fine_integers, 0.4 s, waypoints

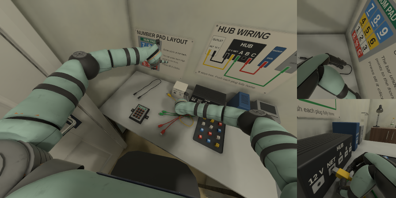R 541 -242 28, 67 -23 -71, -27 -96 7, 5, tips 15 26 90, 15 50 92, 5 38 53. L 689 52 225, 59 -62 -51, -23 -74 63, 81, tips 13 10 103, 18 -89 104, 3 -89 105. Base. Head 11 49. Camera 109 15 616, 59 13 -80, 19 -98 -1
54109,-24181,2792,27396,-3347,11143,546,1536,2570,9028,1509,4994,9154,548,3757,5263,68894,5200,22502,22427,140,8687,8060,1273,1029,10333,1782,-8900,10427,342,-8950,10525,0,0,0,1924,8508

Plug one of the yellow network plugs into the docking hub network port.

54394,-24295,2812,27401,-3337,11152,0,1533,3208,8737,1608,4407,8855,549,3758,5255,68884,5218,22508,22432,136,8687,8060,1271,1027,10333,1783,-8898,10428,342,-8947,10526,-22,-4,4,1924,8508
